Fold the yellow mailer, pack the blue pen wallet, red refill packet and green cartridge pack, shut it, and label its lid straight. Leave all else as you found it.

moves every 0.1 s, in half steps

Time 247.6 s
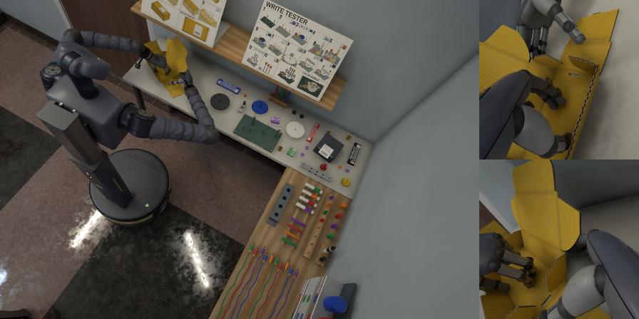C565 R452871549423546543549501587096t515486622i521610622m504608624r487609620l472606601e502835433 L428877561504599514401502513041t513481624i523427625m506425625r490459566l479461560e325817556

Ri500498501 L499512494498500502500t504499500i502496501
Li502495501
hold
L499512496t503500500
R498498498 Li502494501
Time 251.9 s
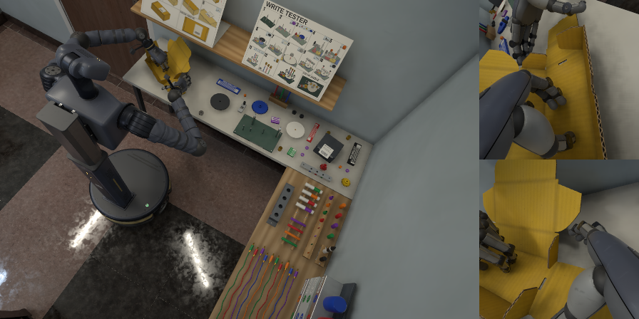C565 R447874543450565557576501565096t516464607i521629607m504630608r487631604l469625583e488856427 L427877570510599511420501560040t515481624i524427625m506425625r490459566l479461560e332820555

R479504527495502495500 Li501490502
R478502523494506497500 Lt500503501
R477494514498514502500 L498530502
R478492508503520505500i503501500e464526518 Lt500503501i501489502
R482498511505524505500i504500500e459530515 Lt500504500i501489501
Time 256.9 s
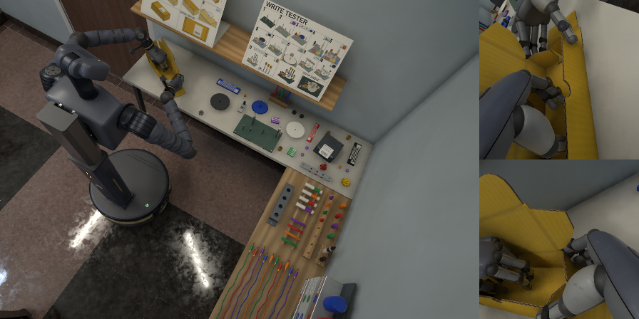C565 R443870548454546576586501552089t514494625i519600626m504598627r487597621l472597606e475867427 L426877570510599511420502560043t515483625i524424625m506425625r490459566l479461559e332821555

R493512515 Lt502498500
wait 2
R497506508 Li502490501l499499501
R500502502 Lt502497500
R499502504 Lt502497499i502491501
Re511492504
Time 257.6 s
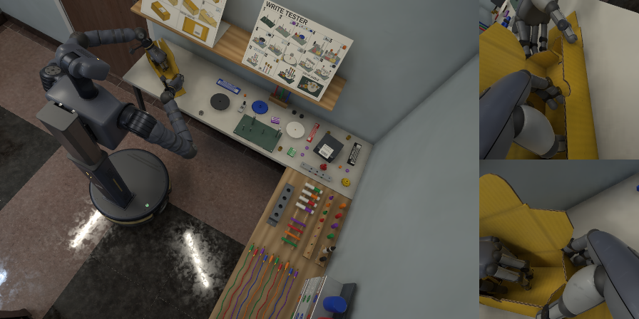C565 R443870547453547575585501552089t514495625i519600626m504598627r487597621l472597606e476866427 L426877570510599511420502560043t515482624i524424626m506425625r490459566l479461560e331821555

hold
hold
L498514498503498505500t501499500
L497498495504498503500i502492500
R499502504 L497480493503498496500t500501500
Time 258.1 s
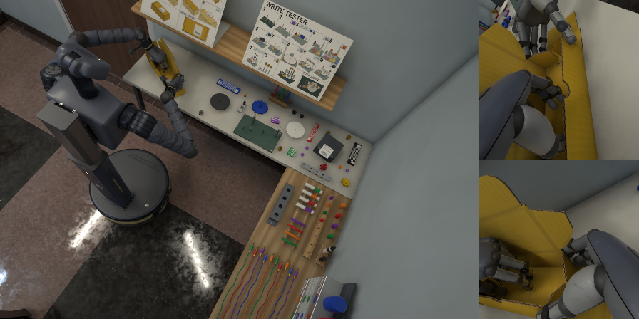C565 R443870548453546575585502552089t514495625i520600626m504598627r487597621l472597606e477866427 L426877570510599511420502559043t516480624i525419626m506425625r490459566l478460560e330820555

R500502502498496500500 L495460493502498490500t499501501i501499500l500501500
R504502499498492500500 L490442490499496482500i499506500l500501499
R511502498500486500500 L487432484496492473500i498508500e438492498
R516502501500480500500 L485424479499488467500t499500500e424490493
R518502501500478500500 L481420481501488468500e423492489
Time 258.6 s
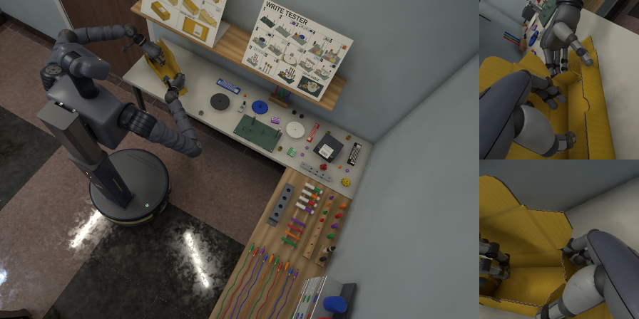C565 R444870548446547570579502561089t515495625i520600626m505598627r487597621l472597606e483861427 L424860566529595512418518554042t515481625i524424626m506425625r490459566l478461560e316818555

R520502501498476500500 L465440502498488475500e431496486
R522502504498472500500 L447466527493490483500e434506481
R521502506500472500500 L432486541488492486500e437510477
R519502505500474500500 L424498542488492490500
R517502505498474500500 L419502537488492490500
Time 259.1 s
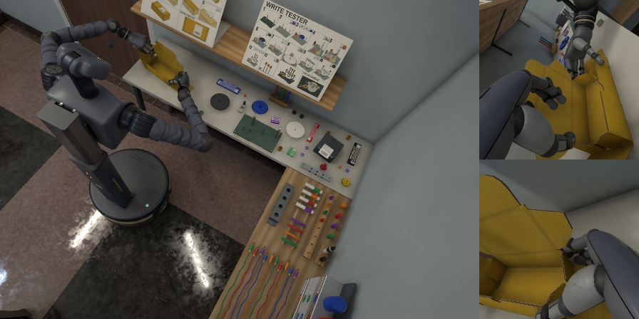C565 R449871548431546556564501577089t515495625i521600626m505598627r487597621l472597606e497845428 L411851571544589511418535545042t515481625i524424626m506425625r490459566l478461560e297819549

R515502505498476500500 L414502530488494490500
R511502504500480500500 L410502529490498490500
R511500504500484500500 L411504532490502490500e454502472
R510500504 L423520538489508492500e478506484
L438536540493510493500e501516496
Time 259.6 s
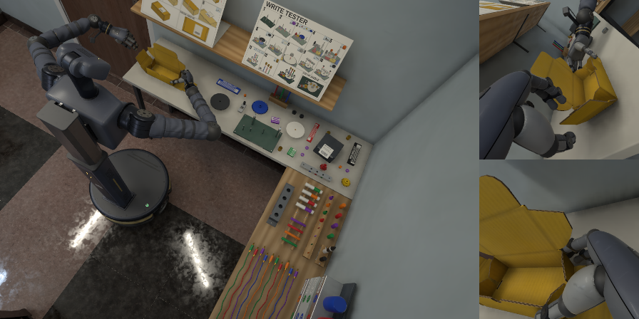C565 R452870549422547542548501587089t515495625i520600626m505598627r487597621l472597606e505828435 L386852581553585501422548540042t515481625i524424626m506425625r490459566l478461560e284821541

L469546527497508495500e512522500
L492548511e514518502
L502532502
hold
hold
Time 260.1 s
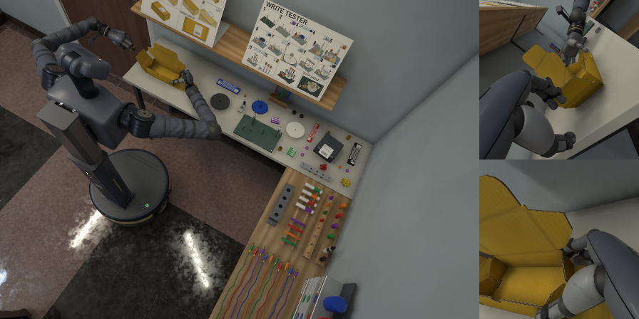C565 R452870549422547542548502588089t515495625i520600626m505598627r487597621l472597606e505828435 L382861585554584498424550542042t515481625i524424626m506425625r490459566l478461560e286825542

hold
hold
hold
R497500495
hold
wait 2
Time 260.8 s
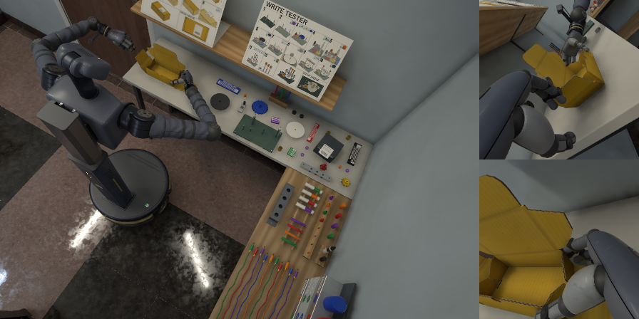C565 R452870549422547542548502588089t515495625i520600626m505598627r487597621l472597606e505829434 L382861585554584498424550542042t515481625i524424626m506425625r490459566l478461560e286825542

L510520490496498497500
R500500500 L521538481495498493500
L528538476495498491500
Rt500517502i500494501 L532524477495498491500
Rt500506501i500498501m500499500 L534500479
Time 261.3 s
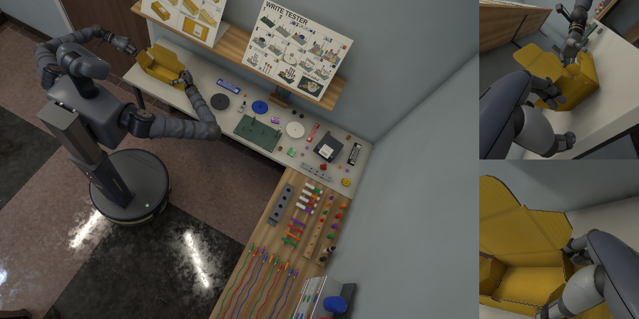C565 R452870549422547542548502588089t515495625i520600626m505598627r487597621l472597606e505829434 L388868580559581496427556538042t515481625i524424626m506425625r490459566l478461560e288830540

Rt500499500i500501500m500501500r500501500l500501500 L532482481502500500500
Rt500498500i500503499m500502500r500503500l500502499 L529474485503500505500
Rt500498500i500504499m500504500r500504500l500503499 L525476486503500507500
Rt500498499i500505498m500505499r500505500l500504498 L514486492
Rt500492496i500510495m500507497r500511498l499510494 L504494499
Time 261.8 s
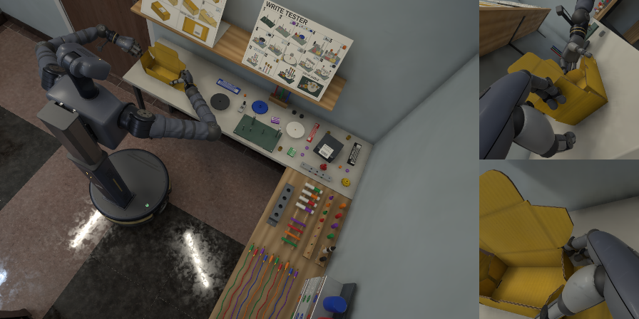C565 R452870549422547542548502588096t515489623i520604625m505603627r487601622l472599605e505829434 L395863576557582497425553539042t515481625i524424626m506425625r490459566l478461560e289829542

Rt500492496i501513494m500506497r500510498l500508495 L500500500
Rt500493496i501513493m499505498
Rt501495497i502512492l500502498
Rt501496498i501505494
Rt500497498i501503495
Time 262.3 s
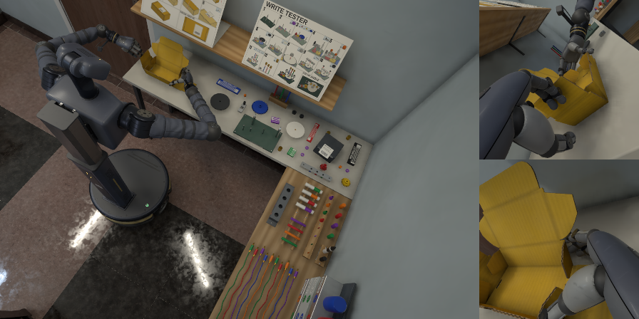C565 R452870549422547542548502588096t516479618i521618618m504610624r487611620l472607600e505829434 L395863576557582497425553539042t515481625i524424626m506425625r490459566l478461560e289829542

R500498500i500499500
Ri500502499
Rt500503502i500492506
Rt500504503i500491506
Rt500504502i500498501m500499500r500499501l500499501
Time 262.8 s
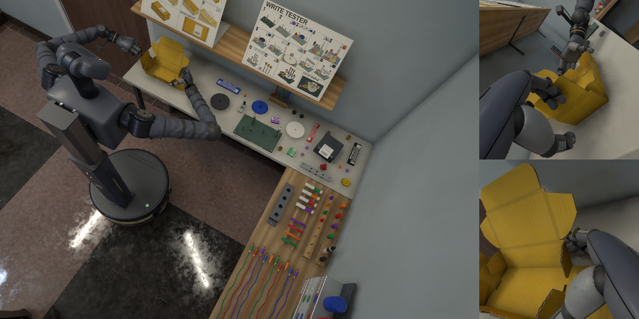C565 R452870549422547542548502587096t515478618i521615619m504610624r487611620l472608599e505829434 L395863576557582497425553539042t515481625i524424626m506425625r490459566l478461560e290829542

Rt500510503i500500498m500496501
Rt500519505i500497500m500493501
Rt501520505i499492503m500493501
Rt501516504i499490504m500492502r500499500l500499501
Rt500512502i500491504m500499500r500501499l500501499
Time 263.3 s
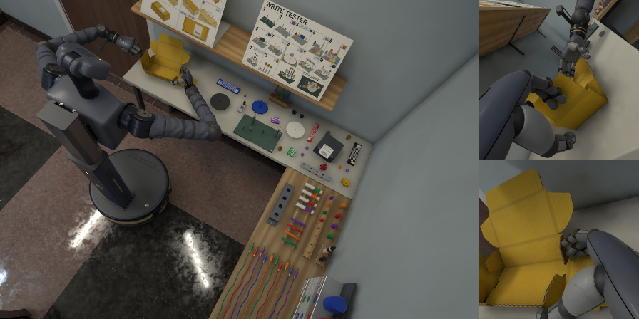C565 R452870549422547542548502588094t515497623i521610620m504603625r487610621l472607600e505829434 L395863576557582497425553539042t515481625i524424626m506425625r490459566l478461560e290829542

Rt500504501i500495502m500503499
Rt500496500i500500501m500505499
Rt500492499i500500501m500505499l500501500
Rt500490498i500501501m500504499
Rt500484496i501504499m500505499
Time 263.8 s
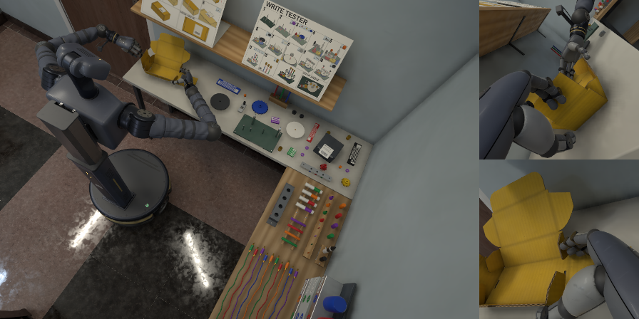C565 R452870549422547542548501588093t515498624i520605623m504606624r487611620l472608599e505829434 L395863576557582497425553539042t515481625i524424626m506425625r490459566l478461560e289829542

hold
Rt500492498
hold
hold
L484506501500494500500
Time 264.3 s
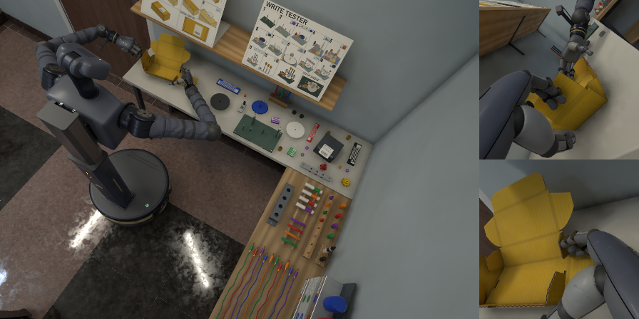C565 R452870549422547542548502588096t515484621i521609622m504610623r487611620l472608600e505829434 L395863576557582497425553539042t515481625i524424626m506425625r490459566l478461560e289829542

L469514501500490498500e468494482
L462518500499488496500e465494480
R502500498t500495497i500505497m500505497r500505497l500504497 L459520501498486498500
R515500496t502491495i500509495m500509494r500508495l500507495 L461518504498486498500
R527498496500498500500t500495497i500504498m500504497r500504497l500504497 L461510505500488498500
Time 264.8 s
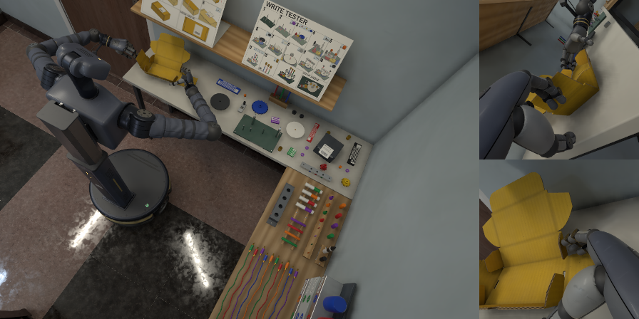C565 R453870548422547542548501588096t516479618i521614619m504615620r487615617l472612597e505827434 L385868577559581503422555530042t515481625i524424626m506425625r490459566l478461560e280827536

R524500500498492498500t500493496i500509494m500509494r500508494l499508493 L456486509501492504500
R522500504497490493500t498487490i500513490m501513490r500510492l498511489 L458460511502496512500
R521502510497488491500t498488491i500513490m501512490 L494448499503500519500
R516506513495484491500t500493494m500507494r500508493l499506493 L540448482502500523500
R514508515496480489500t501498497 L572450470500500524500
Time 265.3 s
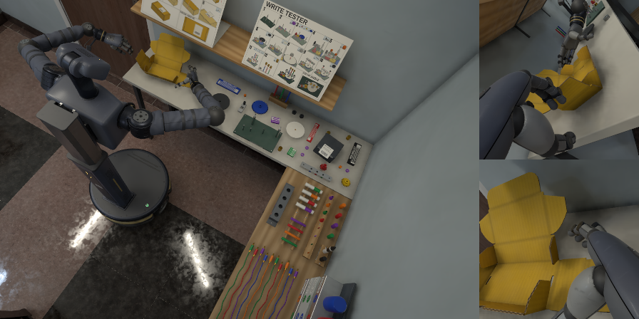C565 R459871550421552533539501592096t514465608i522629608m504629609r487627607l470624585e507806447 L381858577548587507415544528042t515481625i524424626m506425625r490459566l478461560e276819536

R511510516496478487500t501499498 L587454464500500526500e554472550
R509510516494478485500 L595470463500500524500e570476554
R509506516494480487500r500501500 L599488464501500520500e580484552
R508506514496480489500e477476543 L601500464501500520500
R506506511496482489500e482492532 L599506466503500521500
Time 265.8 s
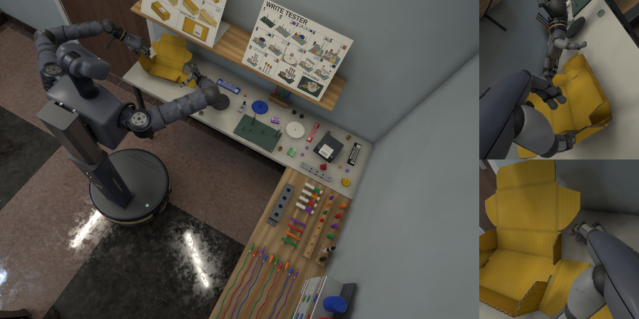C565 R462873553423562515520501598096t515464606i522630607m504630609r487631605l469625584e501793463 L406852567527596507407524529042t515481625i524424626m506425625r490459566l478461560e296814550

R505506507e491500517 L594524471503496521500
L583550476503492521500
Ri500499500 L562576484503492521500t502500500
L540590491503492521500
L519580495501494516500
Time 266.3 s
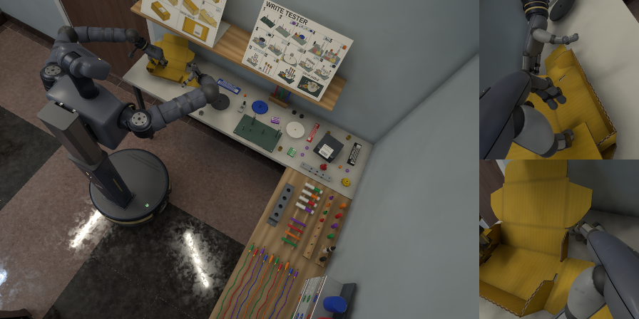C565 R462874554424564511516502599096t515464606i521630607m504630609r487631605l469625584e500793465 L425863562509599511403507524038t514477624i524424626m506425625r490459566l478461560e321814556

L498582500500498512500t502510502
L493560505501498504500t502510502
L498534502t500503500
L498524498500500500500t499500500
L498530498
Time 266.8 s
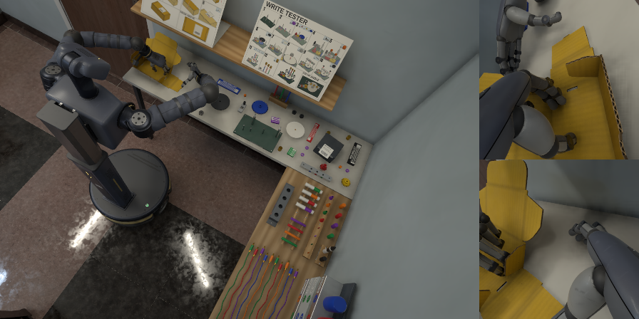C565 R462874554424564511516502599096t515464606i521630607m504630609r487631605l469625584e500793465 L427877562502599512402500522042t515483624i523426625m506425625r490459566l478461560e324819555

L496530499
Lt500499500
Li502496501
Li502495501
Lt500498500
Li502495501
R501502504 Li502494501
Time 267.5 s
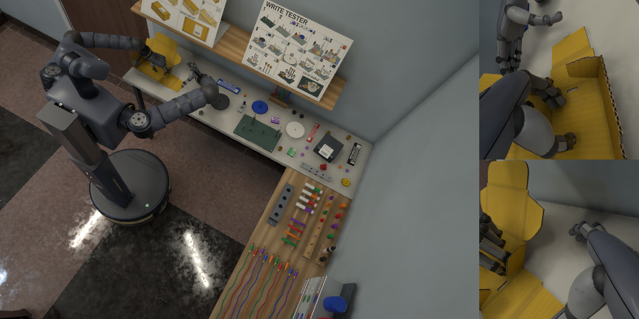C565 R462874554424564511516502599096t515464606i521630607m504630609r487631605l469625584e500793465 L427877562503599512402500522041t515482624i523427624m506425625r490459566l478461560e325819555

R503504507 Li502494502
Li502494502
Li502493502
hold
Li503492502
L494526499
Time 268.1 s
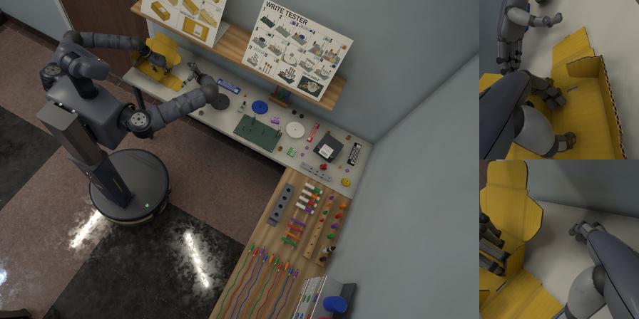C565 R462874554424564511516502599096t515464606i521630607m504630609r487631605l469625584e499793465 L427877562504599512402501522041t515482624i523427625m506425625r490459566l478461560e324819555

L494516499i503491502
L496506499i502491501
L498496498t500501500
R494502499500502500500 L490490498501504504500
R479500492500506500500e511510482 L469488505502514502500i500499500
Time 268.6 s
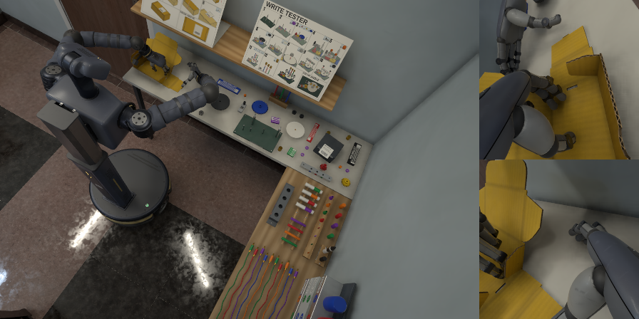C565 R462874555424564512517502599096t515464606i521630607m504630609r487631605l469625584e500793465 L426876562501599512403498523045t515481624i526419626m506425625r490459566l478461560e324818555

R464500488500512500500e520522467 L445492511500522500500i499505499e458490499
R455498488500516500500 L431496515498528500500i498506499
R453498488500516500500 L435500513500528500500
R453502488500516500500 L460514509500518500500i499502500
R456502486500516500500 L485524504
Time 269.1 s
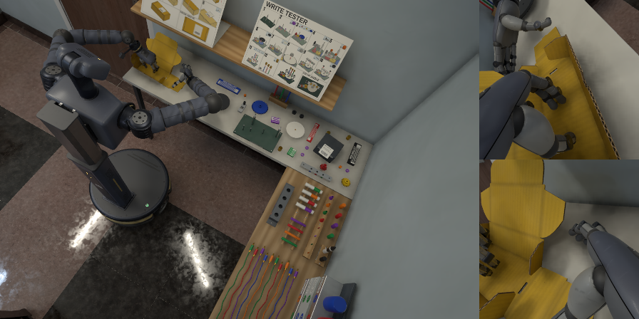C565 R450874552426564522530502595096t515464606i521630607m504630609r487631605l469625584e504802455 L411876565504599512410499544042t515482624i524424625m506425625r490459566l478461560e313818554

R460500487500514500500 L498530502
R469500491500512500500 L498530500500500502500
R484502497
R497504504500502500500 Li501497501
Li501496501
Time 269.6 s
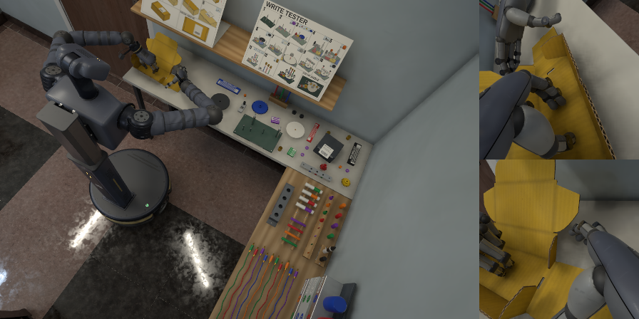C565 R444874550429565528538502592096t515464606i521630607m504630609r487631605l469625584e505814449 L411877565506599511410500544041t515482624i523427625m506425625r490459566l478461560e312820554

hold
Re499512496
Re500520486 Li502495502
Re498528486
Re497532483 Li502494502
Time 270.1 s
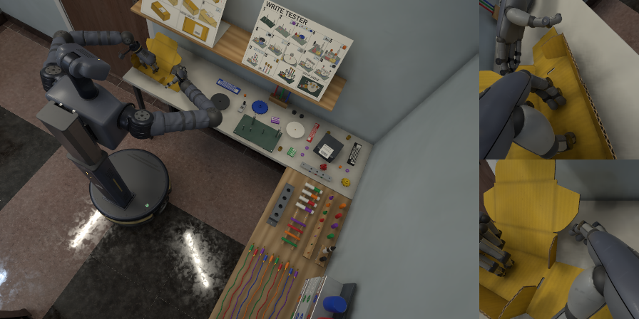C565 R444874550429564528538502592096t515464606i521630607m504630609r487631605l469625584e505818447 L411877565506599511410501544041t515482624i523427625m506425625r490459566l478461560e312820554

Re495536483
Re493540481
Re491544480 Li501493501
Re487548480 L496530501
Re483552481 Li502492501
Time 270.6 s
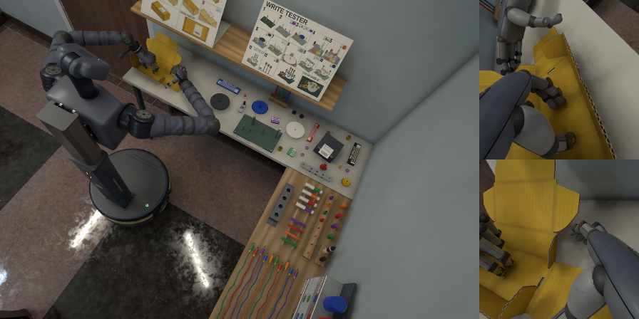C565 R444874550429564528538502593096t515464606i521630607m504630609r487631605l469625584e503829442 L411877565506599511410501544041t515481624i524427625m506425625r490459566l478461560e312820554

Re481550483 Li502492502
hold
Re495514495 Li502491502
hold
hold
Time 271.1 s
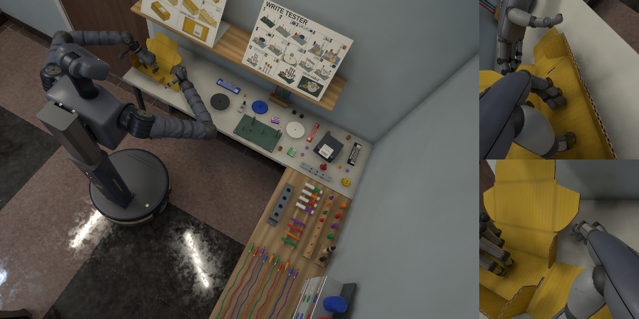C565 R444874550429565528538502593096t515464606i521630607m504630609r487631605l469625584e500837440 L411877565507599511410501544041t515481624i524427625m506425625r490459566l478461560e312820554

R499502504 Li501490501
R489502506498502498500 L496530501501500504500
R476504510499504496500
R471504515497504495500 L496530499499500504500i501490501
R473504514497506495500 L498530500t499501500i501490501
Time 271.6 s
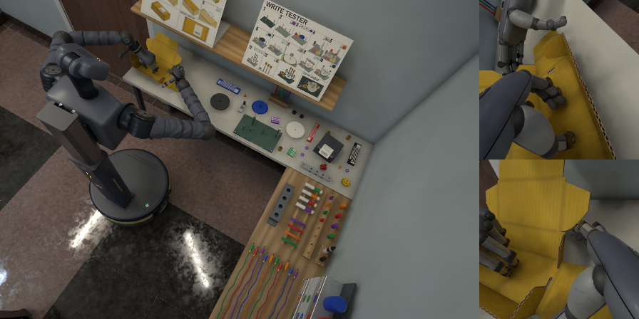C565 R439874551431567529540502592096t515464606i520629607m504630609r487631605l469625584e497840442 L411877565507599510410502544040t515480624i524425625m506425625r490459566l478461560e312820553

R475498506498512498500
R476494500500516502500 Lt500502501
R479496505501522506500i504500500
R486500510503524509500t500503503i503497504m500497503r500496503l501498503
R492502509505516509500t500504503i502498502m500498501r500494505l501495505 Li502490501
